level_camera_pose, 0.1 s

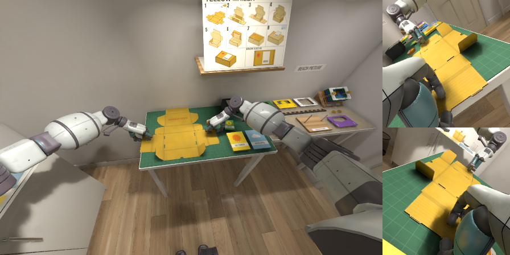R 153 687 557, -9 100 -2, -97 -10 -23, 16, tips 24 32 133, 26 83 134, 8 54 93. L -309 689 494, 11 99 0, -99 11 -4, 15, tips 24 -32 133, 26 -81 133, 8 -54 93. Base. Head -9 49. Camera 688, 0 75 66, 100 0 0
R538672389491600498403490477016t500500500i500500500m500500500 L423672374511599500401511496015t500500500i500500500m500500500 B500500500 E500500

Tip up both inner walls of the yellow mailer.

R536673389490600497403490477017t500500501i500501501 L425673374510599500401510496017t500500501i499496503
